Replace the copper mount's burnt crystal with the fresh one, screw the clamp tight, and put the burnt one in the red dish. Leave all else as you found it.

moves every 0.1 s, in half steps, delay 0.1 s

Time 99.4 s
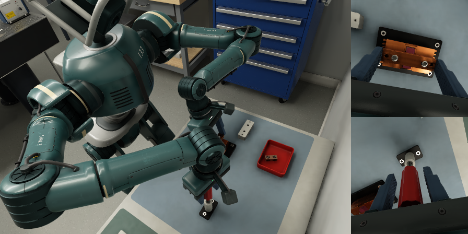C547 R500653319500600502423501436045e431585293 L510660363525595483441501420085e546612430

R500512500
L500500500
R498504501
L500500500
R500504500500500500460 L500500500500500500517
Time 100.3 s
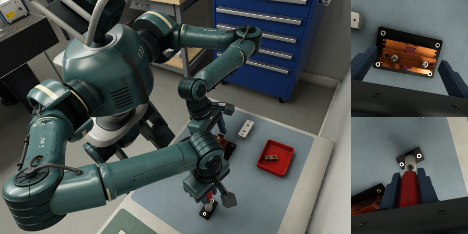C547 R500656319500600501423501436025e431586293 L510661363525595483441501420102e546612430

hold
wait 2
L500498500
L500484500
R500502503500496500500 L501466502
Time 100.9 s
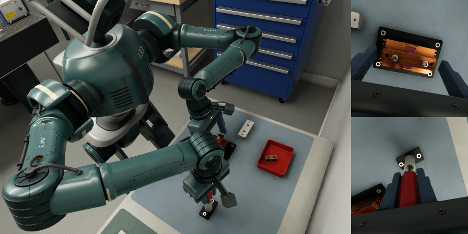C547 R500656319500600501423501437024e431586293 L510660364525595483441501420102e546612430

R500486503500484500500 L513450513
R500466500501470502500e498496501 L526442531e512464541
R500442500502456499500e492482503 L544452554
R500428500502444499500 L556466570
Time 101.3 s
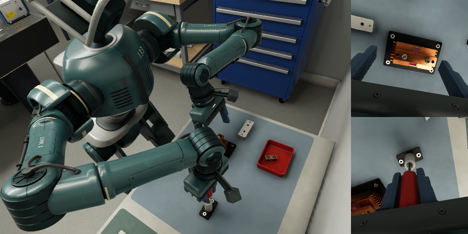C547 R500652319500600501433501426024e431586293 L514650368525595483440501420102e547607434

R500414500500428500500 L564474577
R501408502498412501500 L565476579500500500500
R502420509498402501500 L565476579
R503440520500398503500 L565476579
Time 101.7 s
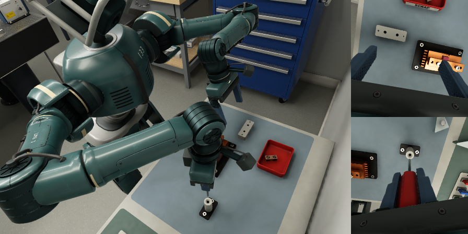C547 R500634319500600501483501401024e429581294 L527644384525595482440501420102e549605456

R506464531501396502500e519492511 L565476579500500500500
R508480540501396502500 L564476577
R508492547500396500500 L560478572499500498500
R509500551500396500500 L554480564
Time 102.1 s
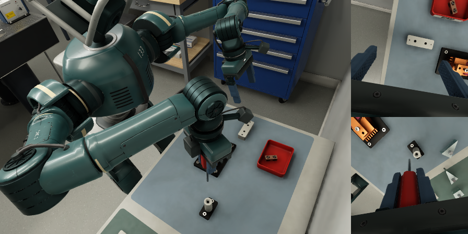C547 R501627326500600500555500417024e432579296 L541639400525595482440500420102e545605479

R509502551501398502500 L540486550
R509500551503398500500e531508514 L527490532
R509502551503396500500e529506515 L514496515
R508502550501396502500
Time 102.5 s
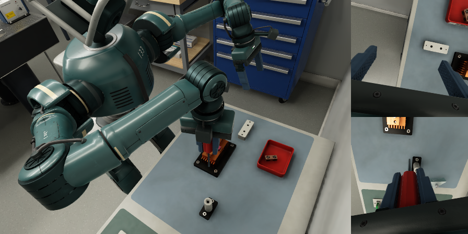C547 R503627337500600500597500477024e439581299 L549636409525595481440500420102e540606491

R509500551501396502500 L500500500
R509500551501396502500
R509500551503396500500 L500500500
R509502551503398500500
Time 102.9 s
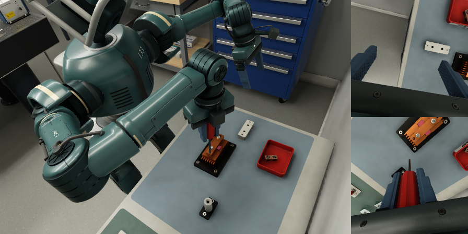C547 R505627347499600500586500550024e446584302 L549636409525595481440500420102e539606492

R508500547500402500500e530506523
R506502544500410500500e527504522
R504504532500432500500
R503510518501454502500
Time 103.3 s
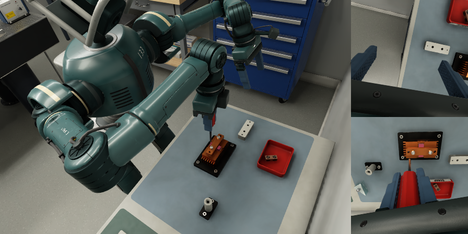C547 R507627357500600500535500594024e452586307 L549636410525595481440500420102e539606492

R502508506500476500500
hold
hold
hold
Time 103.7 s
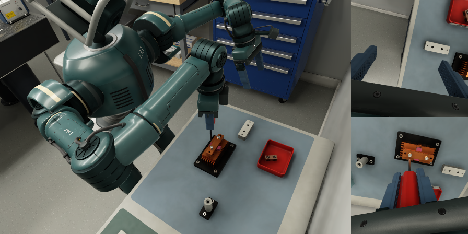C547 R507629359500600500521500598024e454587308 L549636409525595481440500420102e539606492

R500516500
R500532500500498500500
R500542500
R502540499500498500500
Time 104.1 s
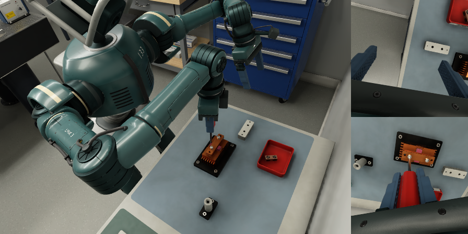C547 R507633359500600500520500598024e454589307 L549636409525595481440500420102e539606492

R501532502
R501522502502506499500
R500512500500542500500
R500506500502580499500
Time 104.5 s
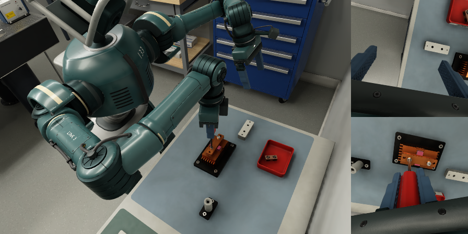C547 R507639359500600500524500597024e455592306 L549636409525595481440500420102e539606492

R500506500500602500500
R500506500500606500500e496484501
R500506500500608500500
R500506500500600500500
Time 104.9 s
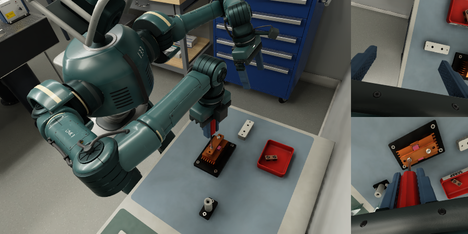C547 R507639359500600500582500558024e454590307 L549636409525595481440500420102e539606492

R500506500500564500500
R500506500500526500500
hold
hold
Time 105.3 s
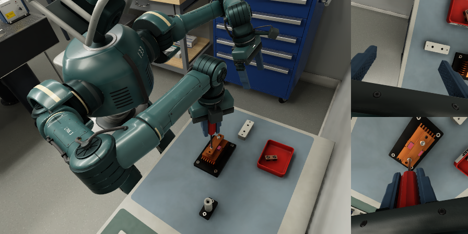C547 R507639359500600500597500523024e454588307 L549636410525595481440500420102e539606492

R500506500500544500500
R500506500500586500500e495482504
R500506500499606498500
R500506500499608498500
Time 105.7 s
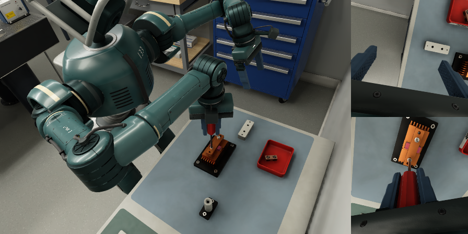C547 R507639359500600500599500484024e453586307 L549636409525595481440500420102e539606492

R500506500499610498500
R502506499500608500500
R502506499500608500500
R500506500499610498500e493474508
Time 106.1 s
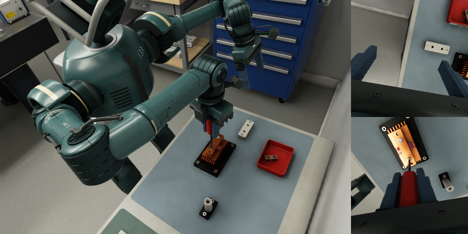C547 R507639359499600500559501419024e452582308 L549636410525595481440500420102e539606492

R500506500499610498500
R500506500499608498500
R500506500499608498500
R499506498499608498500
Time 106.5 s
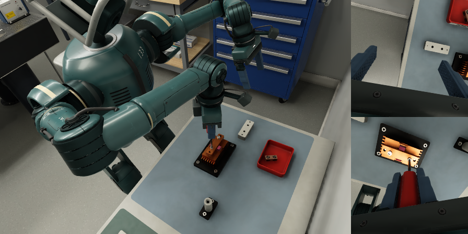C547 R507639359500600500485500401024e451577310 L549636409525595481440500420102e539606492

R499506498499610498500
R500506497500610500500e495470516
R502506499498608501500
R500506500498608501500
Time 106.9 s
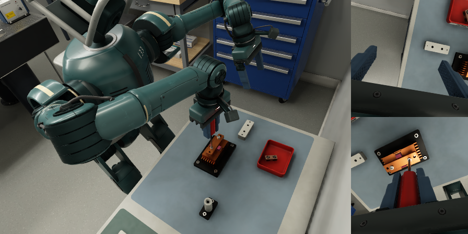C547 R507639359500600501420501440024e450572312 L549636409525595481440500420102e539606492

R499504498497608500500
R499504498497610500500
R499504498497610500500
R499504498497600500500
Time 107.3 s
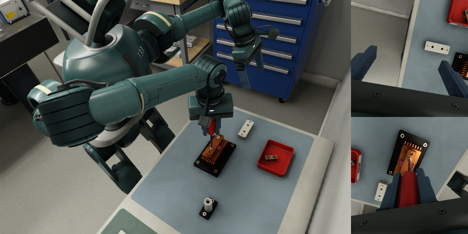C547 R507639359500600500401500514024e448566316 L549636410525595481440500420102e539606492

R499498498498550501500
R499492498498492501500
R499490498500438503500
R499494498501406502500
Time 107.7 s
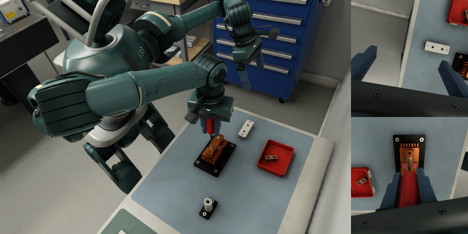C547 R507638359500600500406500535024e448563318 L549636409525595481440500420102e539606492

R500498500501392502500
R500500500500390500500
R501500502500390500500e506524485
R501500502501390502500
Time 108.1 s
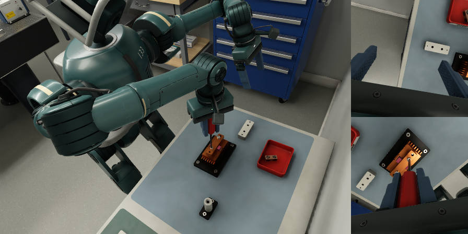C547 R507637358500600500409500459024e449569314 L549636409525595481440500420102e539606492

R502500499501390502500 L500500500
R500500500501390502500
R500500500501390502500
R501500502501388502500
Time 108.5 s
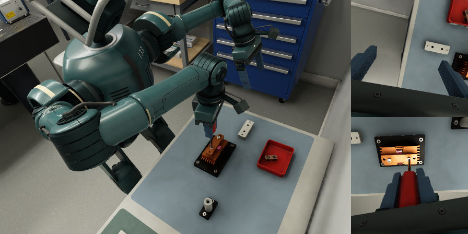C547 R507637358500600500466500406024e450574311 L549636409525595481440500420102e539606492

R501500502501388502500e504520492
R500500500501390502500
R498500501501390502500
R500500500501388502500
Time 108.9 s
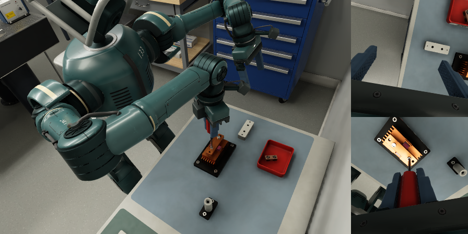C547 R507637358500600500545500411024e452579309 L549636409525595481440500420102e539606492

R500500500501388502500
R500500500501390502500
R500500500501390502500
R500500500501388502500e502514496
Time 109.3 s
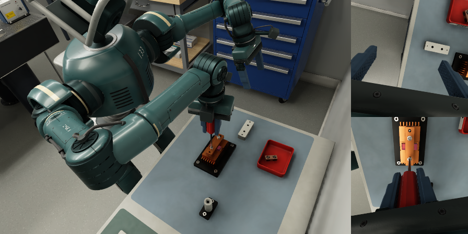C547 R507637358499600500595500470024e453585308 L549636409525595481440500420102e539606492

R500500500503388500500
R500498500501390502500
R498500501500390500500
R500500503500390500500
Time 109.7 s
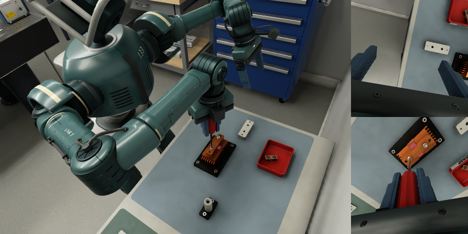C547 R507637358499600500588500548024e454589307 L549636409525595481440500420102e539606492

R500500500501388502500
R500500500501388502500
R500500500501388502500e502510499
R500500500500396500500
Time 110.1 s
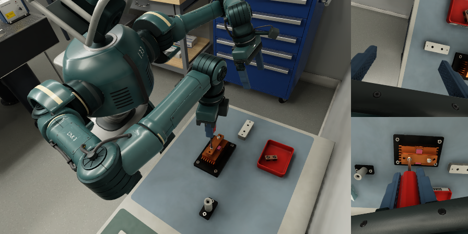C547 R507638359500600500525500597024e455593306 L549636409525595481440500420102e539606492

R500506500500434500500
R500514500
R500510500500496500500
R500504500
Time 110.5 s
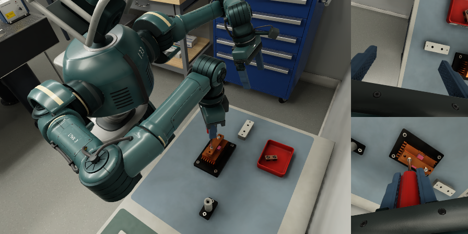C547 R507639358500600500486500599024e455595306 L549636409525595481440500420102e539606492

hold
hold
R500504500500546500500
R500504500500592500500
R500504500500614500500
